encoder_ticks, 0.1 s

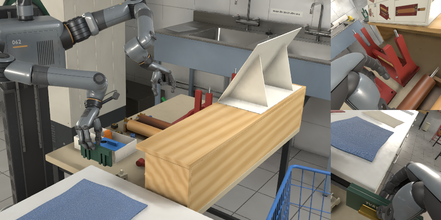R joints 84 15 -79 66 -130 97 -40, 599 59 111, 27 13 -95, 38 -92 -2, 12, tips 17 32 123, 25 61 124, 6 61 124, -13 40 61. L joints 107 103 -112 116 -115 88 -54, 470 434 215, 18 4 -98, -1 -100 -4, 39, tips 17 -8 124, 27 -84 125, 6 -44 74, -13 -40 66. Torso joints 677. Base. Camera 1942 -502 837, -78 50 -38, 53 85 2
2998,2222,1149,2800,566,3153,1598,12,17,32,123,25,61,124,6,61,124,-13,40,61,3261,3220,769,3367,737,3050,1428,39,17,-8,124,27,-84,125,6,-44,74,-13,-40,66,677,0,0,2048

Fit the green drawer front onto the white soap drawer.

3026,2283,1156,2922,588,3163,1574,0,20,54,115,24,49,120,6,50,120,-13,40,59,3261,3220,769,3368,736,3051,1429,39,17,-9,124,27,-84,125,6,-44,74,-13,-40,66,677,0,0,2048
